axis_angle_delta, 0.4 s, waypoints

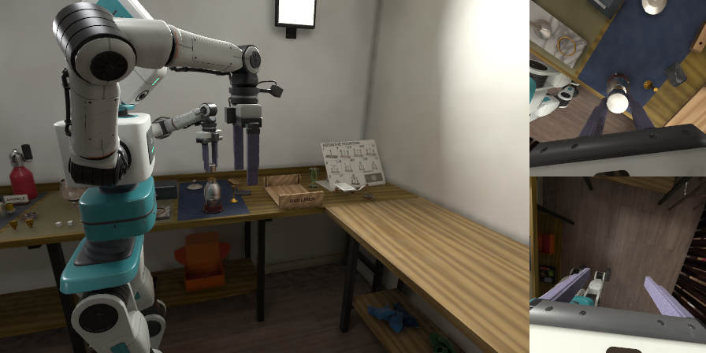R 380 -284 374, 0 0 -100, 0 -100 0, 128. L 369 348 225, 0 0 -100, 75 67 0, 46. Base. Camera 222 -927 569, 30 91 -30, 95 -31 1

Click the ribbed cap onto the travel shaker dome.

right position: 0.0 0.0 0.0
left position: 0.0 0.0 -0.3; rotation: -0.46 -0.66 0.60 0.1; gripper: 3.6
base: 0.0 0.0 0.0
